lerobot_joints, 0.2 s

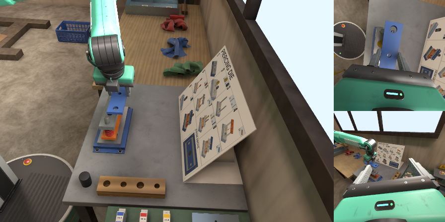R joints -14 61 41 142 -89 45 -7, 452 -312 411, 77 62 -15, 63 -77 11, 110. L joints 97 14 -102 87 -88 101 166, 592 62 184, -3 36 -93, 100 8 0, 48. Torso joints 692. Camera 785 -515 671, -4 72 -69, 99 11 5
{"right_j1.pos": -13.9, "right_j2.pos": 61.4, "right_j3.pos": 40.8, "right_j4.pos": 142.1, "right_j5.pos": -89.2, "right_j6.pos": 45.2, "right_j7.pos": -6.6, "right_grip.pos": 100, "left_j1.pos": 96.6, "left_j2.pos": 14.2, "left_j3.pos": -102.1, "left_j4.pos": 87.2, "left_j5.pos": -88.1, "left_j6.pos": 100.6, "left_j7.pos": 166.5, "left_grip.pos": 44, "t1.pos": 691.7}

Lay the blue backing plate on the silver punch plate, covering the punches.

{"right_j1.pos": -14.0, "right_j2.pos": 61.2, "right_j3.pos": 40.9, "right_j4.pos": 142.1, "right_j5.pos": -89.1, "right_j6.pos": 45.3, "right_j7.pos": -6.8, "right_grip.pos": 100, "left_j1.pos": 96.1, "left_j2.pos": 13.7, "left_j3.pos": -102.1, "left_j4.pos": 86.9, "left_j5.pos": -88.4, "left_j6.pos": 100.6, "left_j7.pos": 166.4, "left_grip.pos": 34, "t1.pos": 692.1}
